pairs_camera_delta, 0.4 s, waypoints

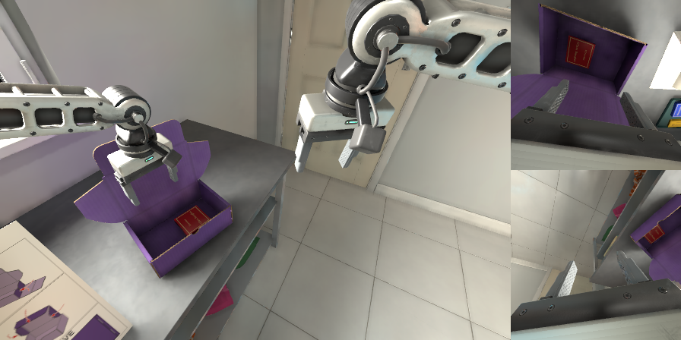R 116 -14 380, -3 62 79, -99 10 -12, 70. L -237 41 525, -8 70 70, -65 50 -58, 91. Base. Head -9 40. Camera 560, 0 -77 -64

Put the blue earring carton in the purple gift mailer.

R: position x=+0 y=+0 z=+0 | L: position x=-80 y=-22 z=-90 rotation rx=-1.1 ry=-3.0 rz=-4.4 grip=-8 | base forward=+0 left=+0 turn_left=+0.0
